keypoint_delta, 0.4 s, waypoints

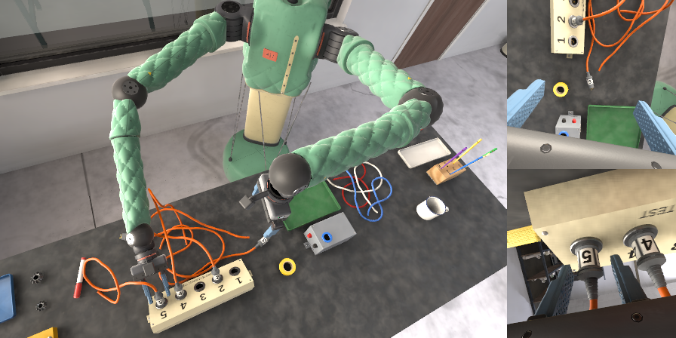R -197 1045 108, 40 30 -87, 91 2 42, 46. L 104 712 283, -14 99 -3, -25 0 97, 110. Camera 1986, 10 86 50, 99 -11 0

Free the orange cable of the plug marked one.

R476483545500496498499504500 L500499501500501500500501500
